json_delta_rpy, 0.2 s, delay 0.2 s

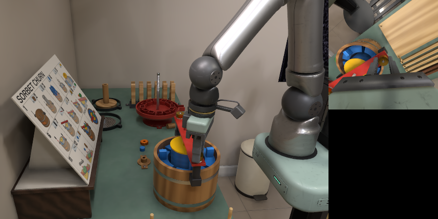R 405 136 223, 0 0 -100, 48 88 0, 29. Base. Camera 596 734 632, -14 -90 -41, -99 14 3

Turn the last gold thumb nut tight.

{"arm": {"rotation": {"roll": 0.0, "pitch": 0.0, "yaw": -25.8}, "grip": 0.00}}
